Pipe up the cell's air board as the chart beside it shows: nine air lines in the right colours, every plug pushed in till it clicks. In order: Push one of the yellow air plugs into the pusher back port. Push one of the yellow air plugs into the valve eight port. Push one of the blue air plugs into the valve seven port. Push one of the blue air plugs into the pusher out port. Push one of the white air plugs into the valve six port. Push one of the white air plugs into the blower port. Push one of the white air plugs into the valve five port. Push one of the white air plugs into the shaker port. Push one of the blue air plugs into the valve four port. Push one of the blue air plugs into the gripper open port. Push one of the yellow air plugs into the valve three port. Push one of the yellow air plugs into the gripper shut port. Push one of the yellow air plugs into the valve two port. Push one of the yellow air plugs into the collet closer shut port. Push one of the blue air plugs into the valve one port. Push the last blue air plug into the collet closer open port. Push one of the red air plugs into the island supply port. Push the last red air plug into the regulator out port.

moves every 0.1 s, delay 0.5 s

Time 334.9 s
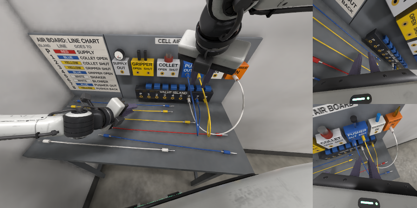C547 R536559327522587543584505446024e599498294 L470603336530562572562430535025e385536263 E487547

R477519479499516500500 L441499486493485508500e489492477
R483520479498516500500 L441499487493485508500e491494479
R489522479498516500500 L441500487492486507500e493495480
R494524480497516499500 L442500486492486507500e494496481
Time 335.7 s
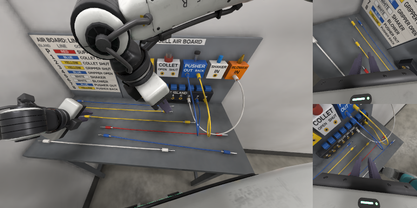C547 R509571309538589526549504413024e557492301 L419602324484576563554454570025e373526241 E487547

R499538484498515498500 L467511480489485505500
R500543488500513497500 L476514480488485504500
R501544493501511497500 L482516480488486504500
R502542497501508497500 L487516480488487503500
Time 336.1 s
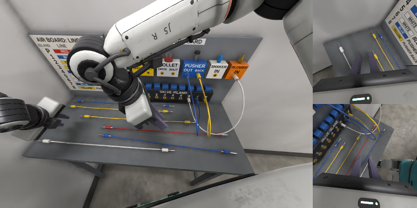C547 R507582300545588512526500403024e547496303 L395602317464581546540469586025e370525233 E487547

R501533499501505498500 L492514484491490502500
R501521499502503499500 L495509490494493501500
R501510499 L497504494497496500500
R500503500
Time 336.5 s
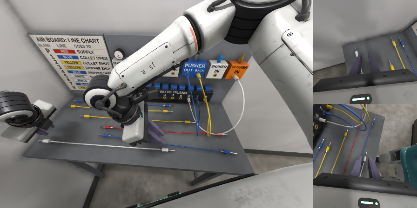C547 R507600293550586500504498400024e539506306 L381608308451584522521487597025e371526236 E487547

hold
hold
hold
R507507499500501500500 L497508502
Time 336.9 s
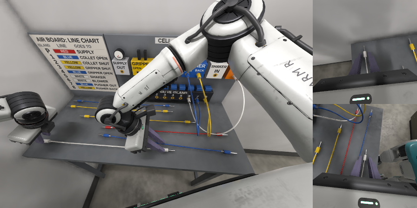C547 R507613292553585498496500400024e534515308 L378613302447585504508500600025e373528242 E487547

R514516498499502500500e507503504 L494517503500499501500
R513519499 L494520501
R507517500 L495517501500500500500
R502510499 L497511499
hold
R500501500
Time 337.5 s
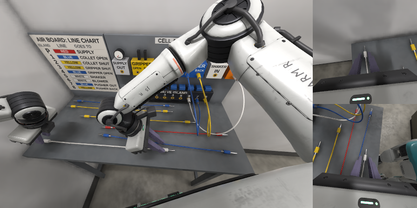C547 R509614292553585498496500400024e534516308 L377614302447585504507500600025e373528242 E487547

hold
R500501500500500500476 L500502500500500500476
hold
hold
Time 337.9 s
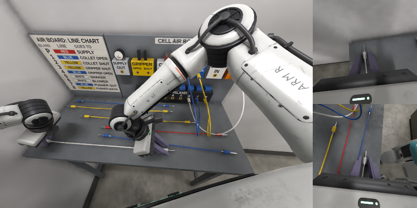C547 R512621292553585497494499400024e535519309 L375621302447585503506500600025e373531244 E487547

hold
hold
hold
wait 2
R499495500 L498496501
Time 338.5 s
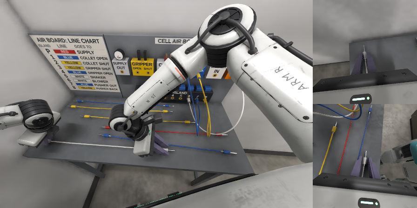C547 R512621292553585497495500400015e534519309 L375621302446584503506500600014e373531244 E487547

R497486500 L498488502501501499500
R495472500500498501500 L502476503502503499500
R495461501499496502500 L506468506503506500500
R496454502498494503500 L513466511505510500500
R497451504498492503500 L520468515508513499500
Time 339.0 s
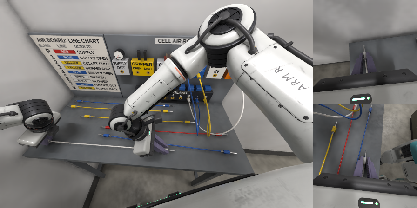C547 R512621292553585497495500400013e535519309 L375621302446584503506500600014e373531244 E487547

R499452509499488503500 L523473517509514498500
R500456513500485502500 L525477518508515498500
R501462517501484502500e516478491 L526482517507514497500e499494493
R501466519502483502500 L526486517508513497500e498495493
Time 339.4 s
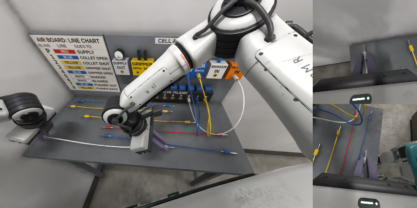C547 R510610292551586498498499400013e538512308 L376612304448585509511497599014e372528240 E487547

R502470520503482501500 L525490516507512497500e499500497
R503473521503481501500 L525492515506512497500e499501498
R504475522503481502500 L526494515506512496500e498500496
R506477522503482502500 L529495515507513495500e500500498
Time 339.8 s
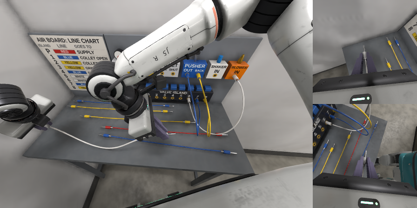C547 R510589296546589506516498401013e547500305 L386599311454584529532485594014e371526235 E487547

R509478521502482501500 L535496515507513494500
R513480521502482500500 L541498515508514494500
R517483521502483500500 L546500515508515493500
R520486519501485500500 L550501514508515492500e502505509
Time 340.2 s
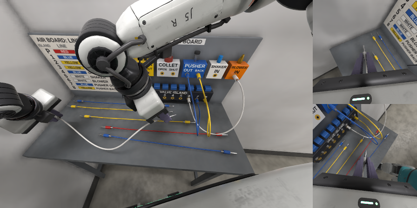C547 R510575305540589521542502409013e555493302 L397594318465582546548474584014e370525234 E487547

R522488518501486500500 L553502513508515491500e504506513
R523490517501486499500 L554504512507514490500e503507514
R525493515501488498500 L555505512507514489500e507509518
R526495514501489498500 L556505512507515489500
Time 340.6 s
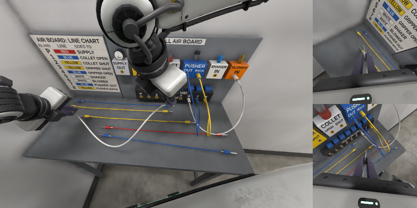C547 R515565314530589534566506425013e568491300 L413593325482578560561461569014e371526234 E487547

R527496513500489498500 L557506511506515489500
R528497512500490498500 L557506510506514489500e511517523
R529499512501491498500 L557507510505513489500
R529499511501491497500 L557508510504513488500
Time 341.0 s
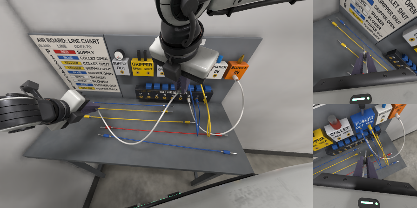C547 R524560322521589541581508442013e585493298 L436594331506571570568446549014e372529240 E487547

R528499511501492497500 L556508510504513488500
R528499511501492498500e527516482 L555508509503513488500e520526523
R528500510501492498500e527517481 L555508509502513488500e523524523
R528500510502491498500e525519482 L556507510502513489500e525526524
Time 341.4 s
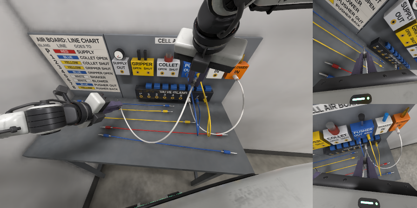C547 R536558328516588545590506457013e600499294 L461596336533561572566431529014e376534250 E487547

R528501511502491497500 L555508510502512489500e530527522
R527502511501492498500 L554509508501511489500
R524506509501492499500 L552511506500510490500
R520511508501492499500 L549512504500508491500
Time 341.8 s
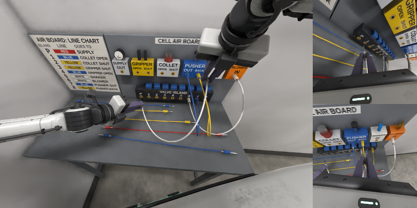C547 R549557333512587548595503470013e614507287 L486599340557550566557419512014e384545261 E487547

R514518506500494499500 L543511502500504494500
R508521504500497499500 L535509501500502497500
R503518503 L524505500
R501512502500499500500 L514503499
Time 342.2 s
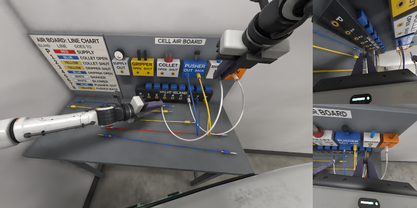C547 R561558338508585551599501483013e625517278 L511603343576537554544410501014e397557271 E487547

R500506500 L506501500
hold
hold
hold
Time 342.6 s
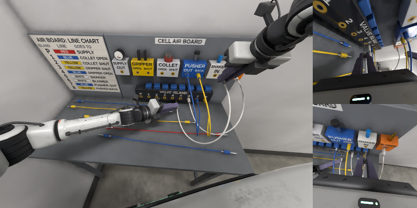C547 R568565341504585552600500492013e630525272 L530607344583530547535406498014e412567276 E487547

hold
L500500500500500499500
R499500501
R498500504 L501498503
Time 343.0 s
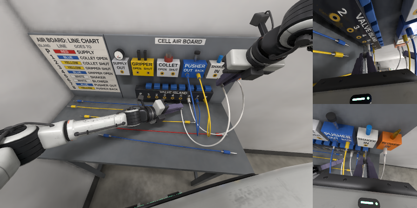C547 R568568341504585553600500493013e631527272 L534608344583529547535406497014e415568277 E487547

R497501507501500501500 L502496506
R498501508 L502497507
R500500507 L502499506
R501499508 L501499508
R501500510 L500500510500499500500
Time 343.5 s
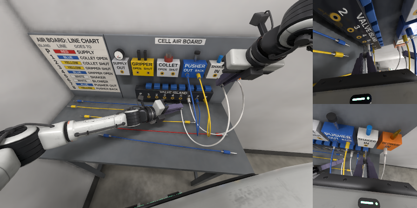C547 R568568341504585553600500493013e630526272 L534608344584529547534406498014e415569276 E487547

hold
R500500502
hold
hold
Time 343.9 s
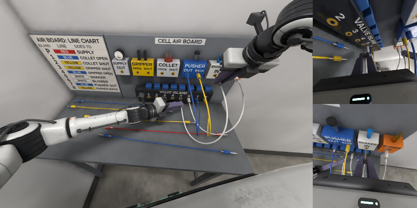C547 R567568345503585553600501493013e630526273 L535607347584529547534406497014e417567278 E487547

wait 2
R501500507 L500500507
R501500514 L500500515
R501500517 L500500518
R501500517 L501500519
R501500516 L501500519
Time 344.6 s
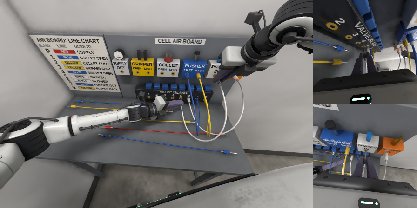C547 R567569347503585553600501493013e629525274 L535607349583529547534406497014e418566279 E487547

R501500515 L501500516
R500500511 L500500512
R500500508 L500500511
R500500501502500500500 L499500505
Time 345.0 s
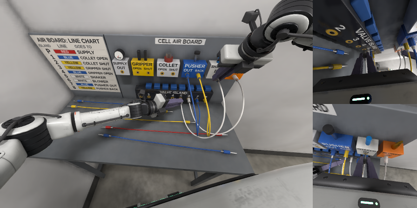C547 R568569351503585553600500493013e628525276 L536607353584528546533406497014e421563281 E487547

R499500494 L499500499
R499500493 L499500498
hold
hold
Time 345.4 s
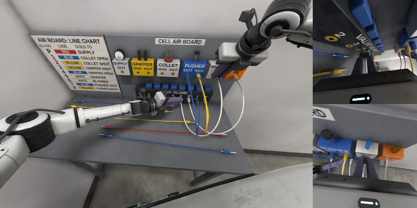C547 R568569354503586552600500493013e627524279 L536607356584529546534406498014e423561283 E487547

R499500495499500500515
R499500494499500500507
hold
hold
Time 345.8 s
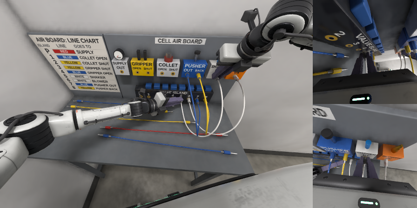C547 R568568353504584554600501493013e628525276 L536607354584529547534406497014e422563281 E487547

hold
R500500500
hold
hold
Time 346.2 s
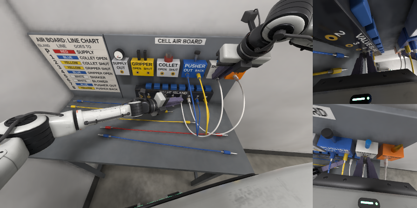C547 R568569353504584554600501492015e628525276 L536607354583528547534406497014e422563281 E487547

hold
hold
hold
R500500501
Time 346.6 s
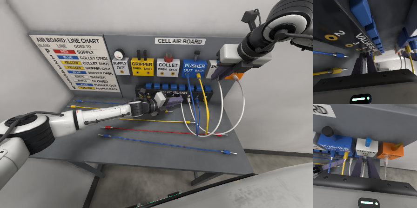C547 R568568352504584553600501492020e628525276 L536607355583529547534406497014e422563281 E487547

hold
hold
hold
R499499500500500500480
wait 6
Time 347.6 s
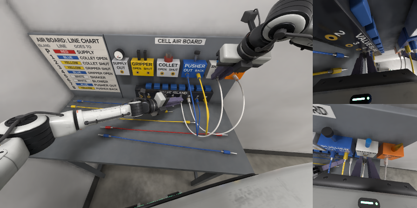C547 R568568352503585553600501493020e628525276 L536607355583529547534406497014e422563281 E487547

hold
R500500504e498495501 L499500502
R500500508 L499500507
R501500511 L499500510
R501500513 L500500513
R501500512 L500500514
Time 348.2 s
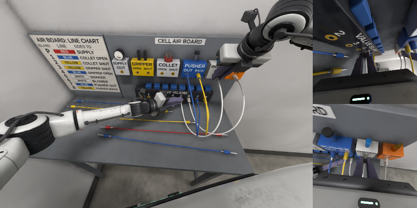C547 R568568352503585553600501492013e628525276 L536607355583529547534406497014e422563281 E487547

R500500509 L500500513
R500500502502500500500 L499500506
R499500495 L499500500
R499500494 L499500498
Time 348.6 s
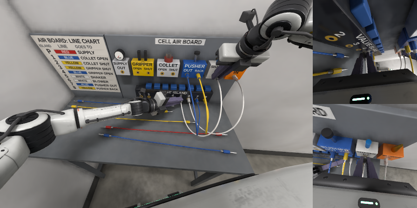C547 R568568354504585552600500492013e627523278 L536607356584529546534406498014e423562283 E487547

R499500494
hold
hold
R499500495499500500515
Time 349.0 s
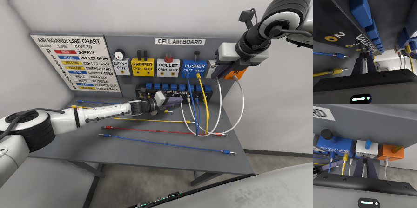C547 R568568354504585552600500492013e627523278 L536607355584529546534406498014e423561283 E487547

R499500495499500500507
hold
hold
hold
hold
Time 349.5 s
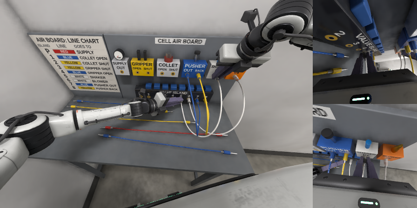C547 R568568353504584554600500492013e628524276 L536607354584529547534406498014e422563281 E487547

hold
hold
hold
hold
hold
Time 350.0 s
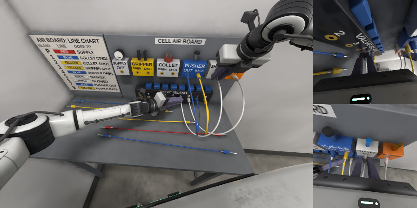C547 R568569352504584554600500492020e628524276 L536607355583529547534406498014e422563282 E487547

R500500501
hold
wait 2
R500499499500500500480
hold
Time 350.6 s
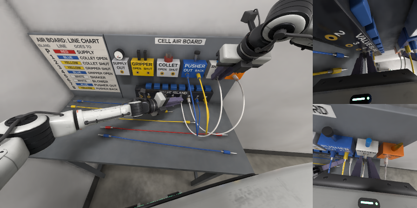C547 R568569352504585553600500492020e628524276 L536607355583529547534406498014e422563281 E487547

hold
hold
hold
hold
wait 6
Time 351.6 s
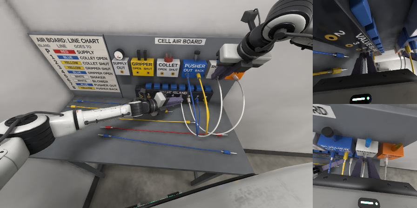C547 R568568352504585553600500492020e628524276 L536607355583529547534406498014e422563281 E487547

R500500504 L499500503
R500500508 L499500507
R500500512 L499500511
R501500515 L500500514
R501501516 L500500514
R501501514 L500500513
R500501507 L500500506
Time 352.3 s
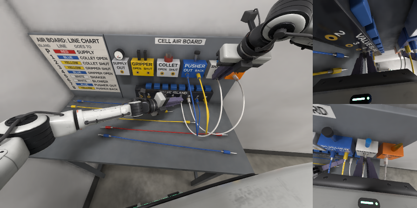C547 R568568352504585553600500492013e628524277 L536607355584529547534406498014e422563282 E487547

R500501499 L499500500
R500500498 L499500498
hold
hold
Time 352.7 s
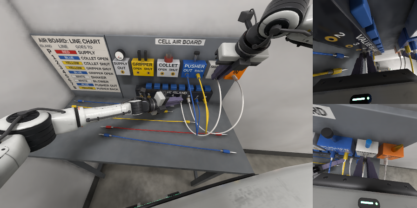C547 R568569354504586550600500492013e627523279 L536607357584529546534406498014e424561284 E487547

hold
hold
R499500498
R499500497
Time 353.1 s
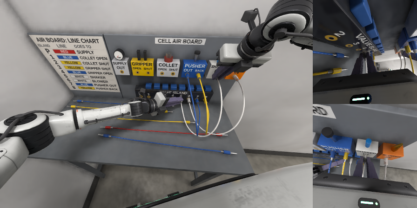C547 R568568352504585553600500492013e628524276 L536607355584529547534406498014e422563281 E487547

hold
hold
R499500497499499500514 L499500499500500500515
R499500497499499500511 L499500499500500500511
hold
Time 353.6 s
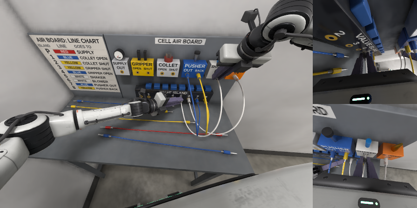C547 R568568352504584554600500492013e628524276 L536607355583529547534406498014e422563281 E487547

hold
hold
hold
R501500500 L500500500
hold
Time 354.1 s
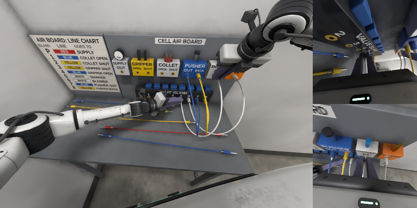C547 R568568352504584554600500493013e628524276 L536607355584528547533406497014e422563281 E487547

hold
hold
hold
hold
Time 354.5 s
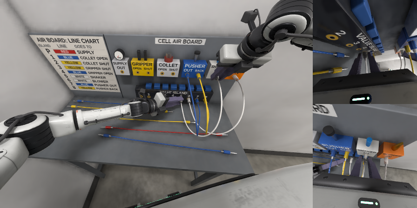C547 R567568351504585553600500493024e628524276 L536607355583529547534406498025e422563281 E487547

R500500501
R500500502
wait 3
R500498498 L494498498499501500500
R499496497 L487496496499501501500
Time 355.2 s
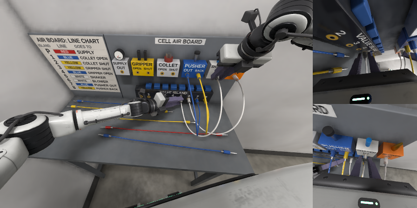C547 R568568352503585553600500493024e628524276 L536607355583529547534406498025e422563281 E487547

R498491495500501500500 L473495494499499504500
R496488492500502500500 L462493492499497506500
R493485489500504500500 L452494493498493509500
R488484488500505500500 L446496495498489511500e463471486
R482486488500506500500e486479512 L443497498498487512500e468471486
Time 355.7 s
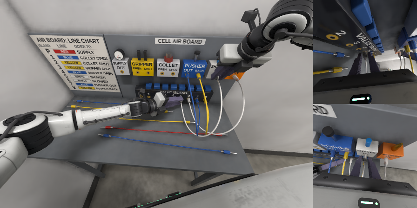C547 R568568351504585553600500493024e628524276 L535607354584529546534406498025e421562281 E487547

R477489489499507500500 L442498501497486511500e474472486
R472492492499506501500 L442500503497486511500e479471487
R469496495499505501500 L442500503496486511500
R468498497499504501500 L441499503495486511500
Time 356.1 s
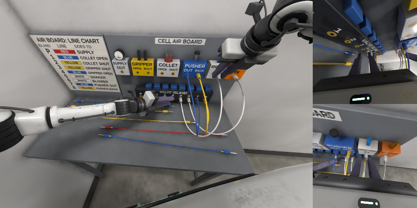C547 R566563348505585553599501490024e627522277 L519604351578537551542409502025e407553278 E487547

R467499499499502502500 L440499503495486510500
R466500500499501502500 L441499503494485510500e491472488
R466501500499501502500 L441499503494485510500e494471489
R467501500499502502500 L441499503493486510500e496473490
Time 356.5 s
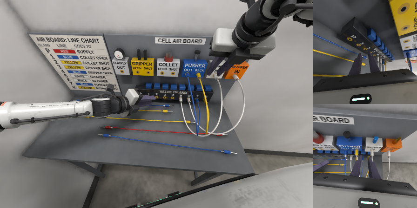C547 R556557343510585552598501480024e619512283 L493603351558551563555418515025e395541272 E487547

R467500501499502502500 L441500503492486509500e498477491
R466500501499501502500 L440499503492485509500e495487490
R466501501499501502500 L441499503492485508500e494495491
R466500501499501502500 L442498503492485507500e494501493
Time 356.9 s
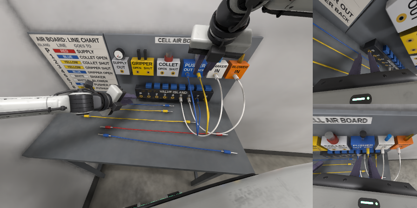C547 R541557343511586550597502476024e607505292 L467602352535563569562429534025e388529265 E487547

R467501500499501502500 L442499502491485507500e496502496
R467501500500501502500 L443500502490485507500e501497500
R466500501500501502500 L443500503491486506500e504496504
R466500501499501502500 L446502504491485506500e507498508
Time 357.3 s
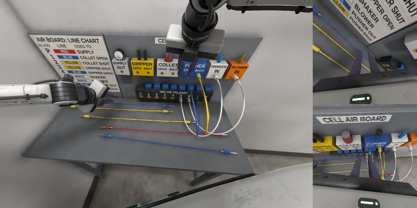C547 R526557343510587548596504473024e594501298 L441602354511574567561442554025e386520260 E487547

R466500500499501503500 L450504506490484505500e512502515
R467501500499501503500 L458508509490484504500e518506522
R468501501500501502500 L466512513491485504500
R472501501500501501500 L475517515492485504500
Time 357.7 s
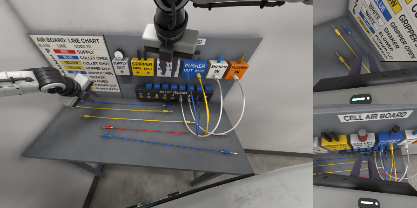C547 R512558343509588547595506471024e580498303 L415602355489582556552457574025e384520258 E487547

R476500501500501502500 L482520517492485503500
R483500500 L489517515494488502500
R489500500500500501500 L495512510497492501500
R494499500 L498506505499496501500
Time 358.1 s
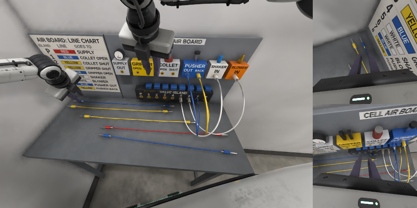C547 R497558343507589545594509468024e567498305 L393604357472588538535472590025e389521264 E487547

L499502502
R500500500
hold
L499501501
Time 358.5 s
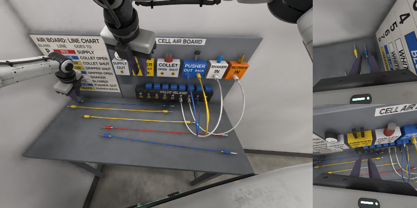C547 R486558343506589545594510467024e557498305 L385612364463591520515485598025e404531278 E487547

L498508502500498500500
L498516504500496500500
L497519504500497501500
L496518503
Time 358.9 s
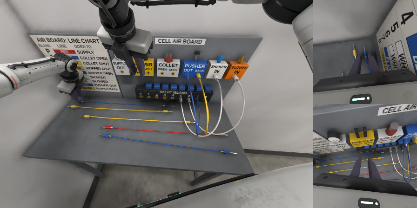C547 R484558343506589545594510467024e555498305 L384613365461591517512486598025e408534280 E487547

L497511502
hold
hold
hold
